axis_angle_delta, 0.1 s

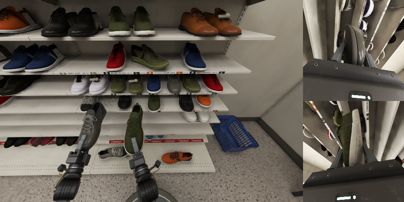R 388 91 771, 93 35 11, 10 4 -99, 54. L 409 357 767, 99 1 17, -17 0 99, 50. Base. Head 0 42. Camera 134 1 1298, 74 0 -67, 0 -100 0

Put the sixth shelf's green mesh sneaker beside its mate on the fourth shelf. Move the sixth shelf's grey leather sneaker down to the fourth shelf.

right position: 0.0 0.0 -1.7; rotation: 0.13 -0.99 0.05 0.6; gripper: 4.4
left position: 0.0 -0.1 -1.7; rotation: 0.04 -1.00 0.07 0.9; gripper: 4.0
base: 0.0 0.0 0.0
head: 0.1 0.0
